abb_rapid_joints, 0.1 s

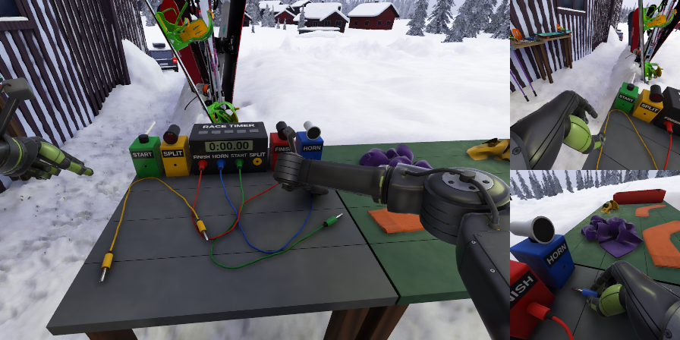R joints 92 24 -104 71 -136 86 -22, 691 -238 793, 65 2 -76, 1 -100 -2, 0, tips 16 37 124, 16 60 126, 7 43 71, -10 40 63, -21 40 56. L joints 61 52 -29 105 47 -86 86, 586 308 948, 45 -47 -76, -72 -69 0, 18, tips 15 -23 124, 15 -70 125, 6 -44 74, -10 -40 66, -22 -39 59. Torso joints 229. Base. Camera 110 -9 1219, 84 -10 -54, -11 -99 0
T_ROB_R: MoveAbsJ [92.1,24.0,-104.3,70.9,-135.8,85.7,-22.0], vmax, fine, tool0;
T_ROB_R: g_MoveTo 0.0;
T_ROB_R: Set_thumb [15.9,36.8,123.9];
T_ROB_R: Set_index [16.3,59.8,125.6];
T_ROB_R: Set_middle [6.6,43.3,70.9];
T_ROB_R: Set_ring [-9.8,40.5,62.6];
T_ROB_R: Set_little [-21.3,39.6,56.2];
T_ROB_L: MoveAbsJ [61.1,52.2,-29.0,104.6,47.4,-85.9,86.0], vmax, fine, tool0;
T_ROB_L: g_MoveTo 18.5;
T_ROB_L: Set_thumb [15.1,-23.4,124.1];
T_ROB_L: Set_index [15.1,-70.1,125.4];
T_ROB_L: Set_middle [6.0,-43.7,73.8];
T_ROB_L: Set_ring [-9.9,-40.4,65.9];
T_ROB_L: Set_little [-21.6,-39.3,59.4];
Set_torso [228.6];
Set_base [0.0,0.0,0.0];

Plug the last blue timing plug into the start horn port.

T_ROB_R: MoveAbsJ [92.6,24.4,-104.0,71.6,-135.1,86.1,-22.5], vmax, fine, tool0;
T_ROB_R: Set_thumb [18.6,63.6,111.4];
T_ROB_R: Set_index [20.8,32.4,112.7];
T_ROB_R: Set_middle [6.6,43.3,68.6];
T_ROB_R: Set_ring [-9.8,40.5,60.2];
T_ROB_R: Set_little [-20.3,40.6,54.6];
T_ROB_L: MoveAbsJ [61.1,52.2,-29.0,104.7,47.4,-85.9,86.1], vmax, fine, tool0;
T_ROB_L: g_MoveTo 18.7;
T_ROB_L: Set_thumb [15.2,-23.6,123.9];
T_ROB_L: Set_index [14.9,-69.6,125.4];
T_ROB_L: Set_middle [5.7,-43.9,73.8];
T_ROB_L: Set_ring [-9.9,-40.4,66.1];
T_ROB_L: Set_little [-21.2,-38.8,59.1];
Set_base [0.0,-0.2,0.0];
